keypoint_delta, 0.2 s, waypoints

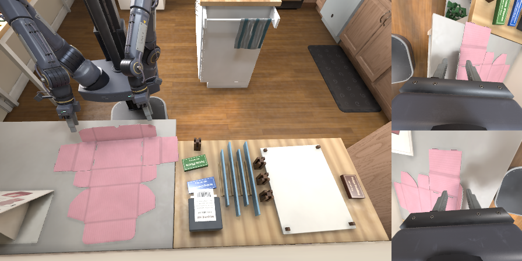R -527 736 460, -5 92 -39, -29 36 89, 45. L -201 734 522, 19 90 -38, 13 -41 -90, 45. Base. Camera 839, 1 86 51, 100 -2 0

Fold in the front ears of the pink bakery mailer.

R500501517485495493503500495 L500500500 B500500500
